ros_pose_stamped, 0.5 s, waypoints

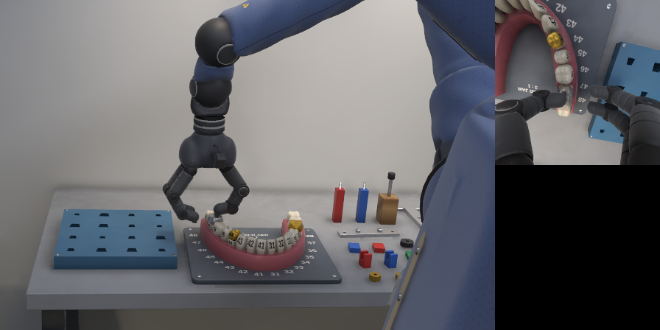R 576 -565 865, 0 -2 -100, 82 57 -2, 33, tips 0 -28 154, 15 27 160, -15 27 161. Base. Camera 94 777 1420, 27 -92 -30, -95 -31 7
pose: {position: {x: 0.5761, y: -0.5652, z: 0.8646}, orientation: {x: 0.463, y: 0.886, z: -0.010, w: 0.003}}
gripper: {position: 0.0329}
thumb: {thumb_x: 0.0000, thumb_y: -0.0284, thumb_z: 0.1539}
index: {index_x: 0.0152, index_y: 0.0267, index_z: 0.1603}
middle: {middle_x: -0.0152, middle_y: 0.0273, middle_z: 0.1606}
base: {forward: 0.0000, left: 0.0000, turn_left: 0.000}

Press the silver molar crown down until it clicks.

pose: {position: {x: 0.5774, y: -0.5645, z: 0.8656}, orientation: {x: 0.463, y: 0.886, z: 0.001, w: 0.005}}
gripper: {position: 0.0335}
thumb: {thumb_x: 0.0000, thumb_y: -0.0294, thumb_z: 0.1637}
index: {index_x: 0.0152, index_y: 0.0260, index_z: 0.1603}
middle: {middle_x: -0.0152, middle_y: 0.0269, middle_z: 0.1605}
base: {forward: 0.0001, left: 0.0001, turn_left: 0.000}
